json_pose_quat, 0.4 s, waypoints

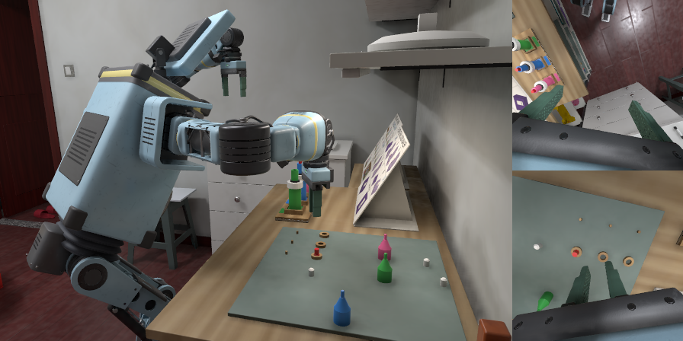R 324 -481 120, 0 0 -100, 50 87 0, 26. L 484 120 402, 0 0 -100, 0 100 0, 110. Base. Camera -384 -1179 476, 58 78 -24, 80 -60 -3
{"right": {"position": [0.324, -0.481, 0.120], "rotation": [0.001, 0.260, 0.966, 0.000], "gripper": 0.026}, "left": {"position": [0.484, 0.120, 0.402], "rotation": [0.000, 0.001, -1.000, 0.001], "gripper": 0.110}, "base": [0.000, 0.000, 0.000]}

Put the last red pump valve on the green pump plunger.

{"right": {"position": [0.290, -0.522, 0.073], "rotation": [0.001, 0.244, 0.970, 0.000]}, "left": {"position": [0.484, 0.120, 0.403]}}
